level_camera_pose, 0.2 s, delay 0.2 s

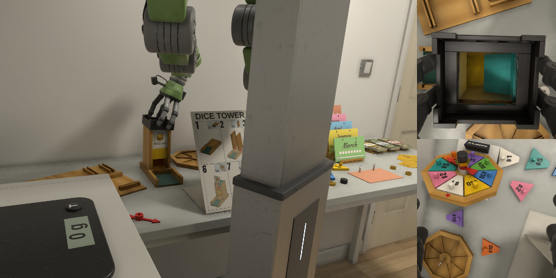R 293 146 1322, 13 94 31, 65 16 -75, 126, tips 18 -74 147, 18 74 147, -18 74 147, -18 -74 147. L -161 272 1199, -38 91 -18, -45 -1 89, 92, tips 19 55 148, 18 -53 147, -18 -53 147, -18 55 146. Base. Camera 460, 2 26 96, 100 -6 0
R573537580513594531565516425126t500500500i500500500m500500500r500500500 L460568550462591482455499589092t500500500i500500500m500500500r500500500 B500500500

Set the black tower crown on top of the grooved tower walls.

R573537580513594531565516426126 L459568549462591482455499589077t500463496i500558486m500557487r500439484
